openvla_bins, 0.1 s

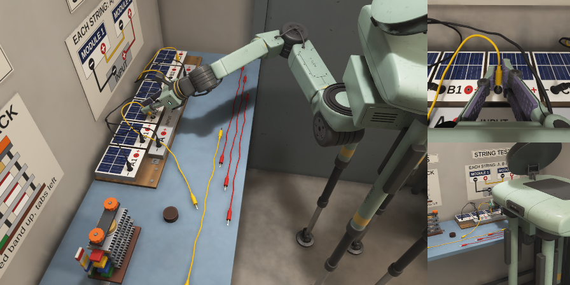R -227 -120 1101, -79 30 53, 17 -73 67, 12. Camera 806, -1 -68 -74

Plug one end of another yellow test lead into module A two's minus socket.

130 127 127 128 130 126 18
